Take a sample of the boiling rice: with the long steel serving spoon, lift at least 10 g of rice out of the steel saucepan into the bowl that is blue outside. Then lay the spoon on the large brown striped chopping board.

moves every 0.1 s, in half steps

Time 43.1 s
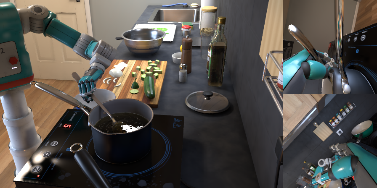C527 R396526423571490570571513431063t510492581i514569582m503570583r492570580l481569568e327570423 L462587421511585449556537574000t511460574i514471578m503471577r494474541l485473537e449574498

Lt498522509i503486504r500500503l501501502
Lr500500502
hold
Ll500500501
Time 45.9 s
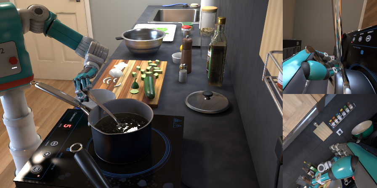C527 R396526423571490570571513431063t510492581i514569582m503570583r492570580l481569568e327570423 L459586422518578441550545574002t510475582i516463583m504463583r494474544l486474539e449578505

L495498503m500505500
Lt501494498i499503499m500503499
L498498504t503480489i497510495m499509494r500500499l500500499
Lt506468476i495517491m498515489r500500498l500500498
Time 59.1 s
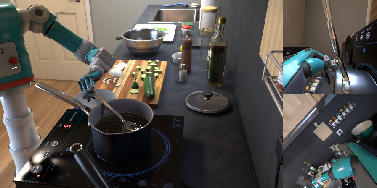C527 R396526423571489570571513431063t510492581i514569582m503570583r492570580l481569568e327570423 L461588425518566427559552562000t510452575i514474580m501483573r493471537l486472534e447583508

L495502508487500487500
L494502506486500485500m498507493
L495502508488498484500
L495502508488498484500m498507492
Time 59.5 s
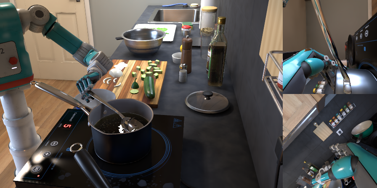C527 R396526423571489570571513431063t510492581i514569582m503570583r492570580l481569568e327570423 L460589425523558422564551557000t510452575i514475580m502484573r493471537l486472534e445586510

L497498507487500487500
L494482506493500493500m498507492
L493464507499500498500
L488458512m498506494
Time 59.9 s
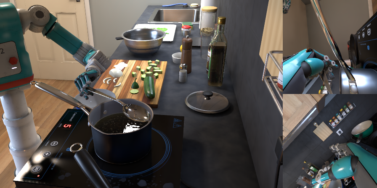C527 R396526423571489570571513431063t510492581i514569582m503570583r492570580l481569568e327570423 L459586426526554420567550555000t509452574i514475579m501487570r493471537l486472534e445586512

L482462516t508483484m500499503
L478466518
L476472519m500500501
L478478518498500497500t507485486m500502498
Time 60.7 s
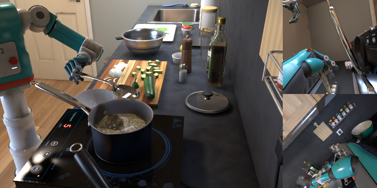C527 R396526423571490570571513431063t510492581i514569582m503570583r492570580l481569568e327570423 L452578432529548417569549553000t509451573i513475579m501485572r493471537l486472534e446584520

L487524510483500480500
L491516508487500487500e488512507
L496504505494500494500e498502501
Le500500496
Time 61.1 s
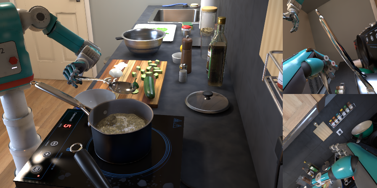C527 R396526423571490570571513431063t510492581i514569582m503570583r492570580l481569568e327570423 L450581433533538413574547549000t509451573i513476579m501486572r493471537l486472534e444587522

hold
hold
L491480508513500518500
L487460513527500537500
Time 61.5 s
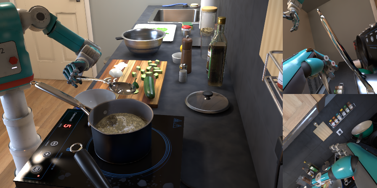C527 R396526423571489570571513431063t510492581i514569582m503570583r492570580l481569568e327570423 L450580433531543415571549550000t509451573i513476579m501486572r493471537l486472534e445585523

L495450510535500549500
L503448505538500554500
L512452497538498554500
L522460489536498551500
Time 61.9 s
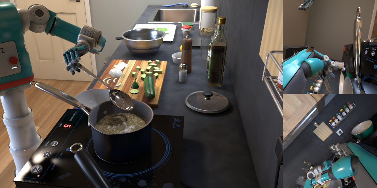C527 R396526423571490570571513431063t510492581i514569582m503570583r492570580l481569568e327570423 L450570435508572432550556566000t509451573i513476579m501486572r493471537l486472534e451575518

L529468482534498547500
L532476480533498543500t508485486
L532488483529498536500
L528500485523498530500
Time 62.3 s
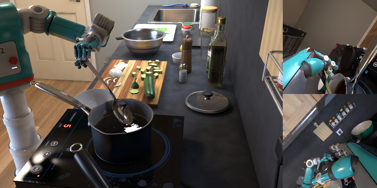C527 R396526423571490570571513431063t510492581i514569582m503570583r492570580l481569568e327570423 L457566431483586452531551580000t509451573i513476579m501486572r493471537l486472534e453568506

L523512488517500525500
L519520493514500519500
L512524500506502506500
L506526506496504493500
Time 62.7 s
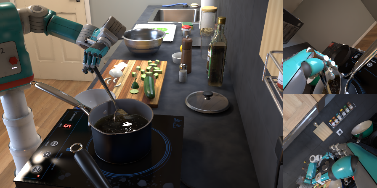C527 R396526423571490570571513431063t510492581i514569582m503570583r492570580l481569568e327570423 L461570429471587461525547585000t509451573i513476579m501486572r493471537l486472534e452566499

L506528510490506487500
L507526512488508484500
L510526508486512485500
L513524506487514487500
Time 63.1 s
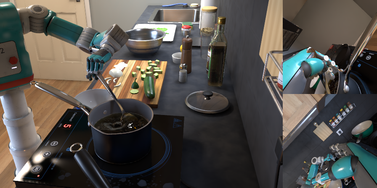C527 R396526423571490570571513431063t510492581i514569582m503570583r492570580l481569568e327570423 L463576430477586455536551578000t509451573i513476579m501486572r493471537l486472534e452569501

L511522503488516488500
L509520499489514490500
L501518495492510491500
L491516494492506491500
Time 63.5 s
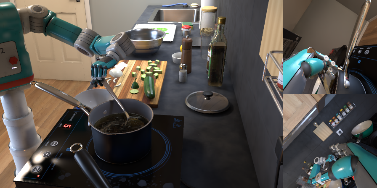C527 R396526423571490570571513431063t510492581i514569582m503570583r492570580l481569568e327570423 L466580429479584450547553570000t509451573i513476579m501486572r493471537l486472534e450569497

L472512503487498487500
L456502515484492486500
L451482520491490494500
L459468518502490503500
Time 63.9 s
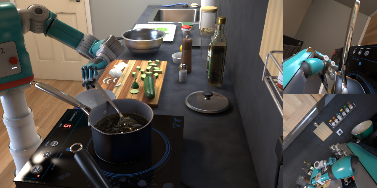C527 R396526423571490570571513431063t510492581i514569582m503570583r492570580l481569568e327570423 L459581430488581443549555568000t509451573i513476579m501486572r493471537l486472534e450577506

L471458511514492515500
L482452502521494522500
L492454495523494526500i493511492
L502464492524496528500
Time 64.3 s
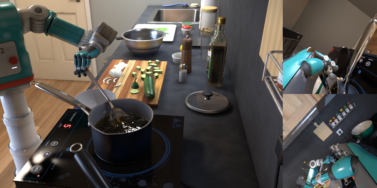C527 R396526423571489570571513431063t510492581i514569582m503570583r492570580l481569568e327570423 L455572431479586453537551578000t510451573i513475579m501486572r493471537l486472534e452572505

L513478487523498526500
L518492484518500522500i491514490
L511508491506500506500
L501520502492500491500
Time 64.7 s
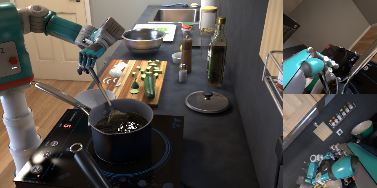C527 R396526423571489570571513431063t510492581i514569582m503570583r492570580l481569568e327570423 L458570428467587464530546584000t509451574i515473581m501486572r493471537l486472534e451566498

L497526507486500485500m500501499
L498528504485500483500
L501528497485500483500
L501528495486500485500t507487489i493511491m500500501
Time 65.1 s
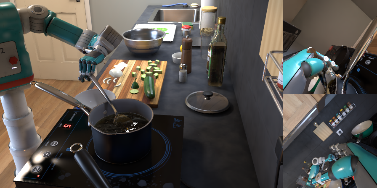C527 R396526423571490570571513431063t510492581i514569582m503570583r492570580l481569568e327570423 L458576428477586455536551578000t509451573i514475579m501486572r493471537l486472534e451572501

L502526492489500486500t506494496i495508495m500497504l500500499
L503526489489500486500m500497503
L504524488487500487500t506493495m500498501
L504524488488500488500t506491494i493511493
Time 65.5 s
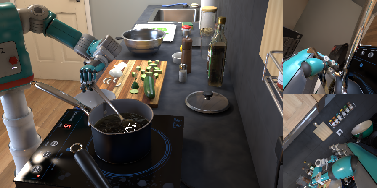C527 R396526423571489570571513431063t510492581i514569582m503570583r492570580l481569568e327570423 L459582425486584447541554574000t509452575i515473581m501485573r493471537l486472533e449575500

L503524489490500487500
L499524491489500486500t506491493
L500518496491500489500t506490492
L499512498493500493500
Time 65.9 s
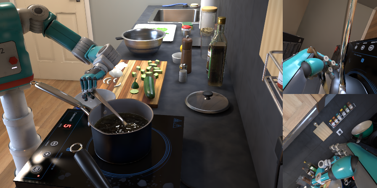C527 R396526423571489570571513431063t510492581i514569582m503570583r492570580l481569568e327570423 L460587422494580441546555569000t509452574i515473580m501485573r493471537l486472533e447578499

L498506501493500493500t505492494
L498502504494500494500t505491493
L496500505494500494500t506489492i493511492m500499501
L494500506493500493500t507486488i492512491m500501499
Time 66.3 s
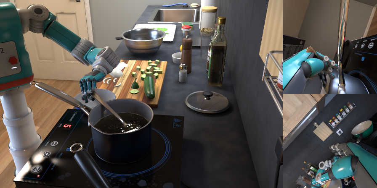C527 R396526423571489570571513431063t510492581i514569582m503570583r492570580l481569568e327570423 L460588422498578437549556567000t509452574i514474580m501485573r493471537l486472533e446580500

L491498508492500491500t508483484i492513490m500502498
L490498511489500490500e501506513
L490500511488500488500t508484485
L492502510490500487500t508485486
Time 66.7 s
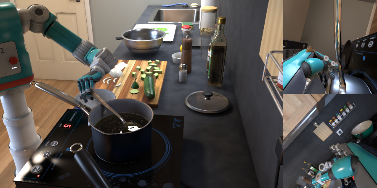C527 R396526423571490570571513431063t510492581i514569582m503570583r492570580l481569568e327570423 L459588423503573432553557563000t509450573i513475579m501486572r493471537l486472533e446582504

L491504508490500487500
L493504507490500487500
L494502509490500487500
L494500509489500490500
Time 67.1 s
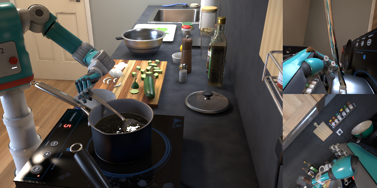C527 R396526423571489570571513431063t510492581i514569582m503570583r492570580l481569568e327570423 L458589424509567427558556559000t509450573i513476579m501486572r493471537l486472533e445584507

L494498506491500489500t507488490i494510492m499500500
L494494506492500491500t505495497i496507495m500497503r500500499
L493482507
L491470508500500500500t506490491i495508494m500499501
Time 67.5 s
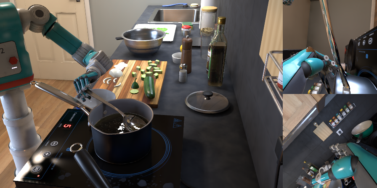C527 R396526423571490570571513431063t510492581i514569582m503570583r492570580l481569568e327570423 L457587425513563423561556556000t509452575i513475579m501485573r493471537l486472533e445585508

L487464513t507485487i494511493m500501499
L483466515t508483484i493512491m500502497l500500501
L478470518t507486487
L476472519498500497500t508485486i491514489m500501499
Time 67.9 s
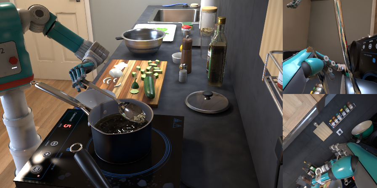C527 R396526423571490570571513431063t510492581i514569582m503570583r492570580l481569568e327570423 L454580427513563424561556556000t509450573i514475579m501487571r493471536l485472533e447583512

L478478518
L482486516495500496500i493512491
L484498512490500492500
L486510511487500487500
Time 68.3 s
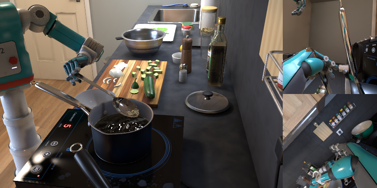C527 R396526423571490570571513431063t510492581i514569582m503570583r492570580l481569568e327570423 L450578430515560421563556554000t509450573i514475580m501487571r493471536l485472534e447583515

L486518511485500483500i492513490
L488522512484500482500
L493516507489500486500
hold
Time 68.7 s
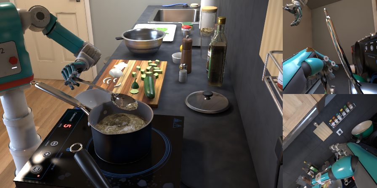C527 R396526423571490570571513431063t510492581i514569582m503570583r492570580l481569568e327570423 L448582432521550416569554549000t509450573i514475579m501487571r493471536l485472534e444587519

hold
hold
hold
hold
